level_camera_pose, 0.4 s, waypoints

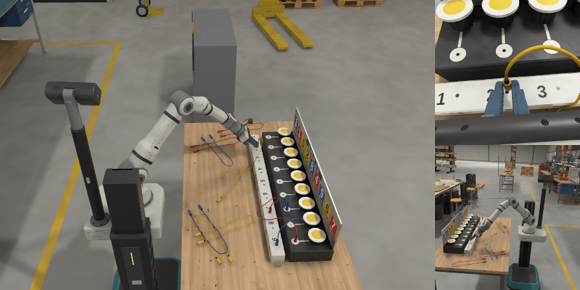R 234 1377 1776, 71 71 4, 6 0 -100, 12. Base. Camera 1480, 1 62 79, 100 -1 0
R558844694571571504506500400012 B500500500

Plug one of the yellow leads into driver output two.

R559845694571571504506500400000
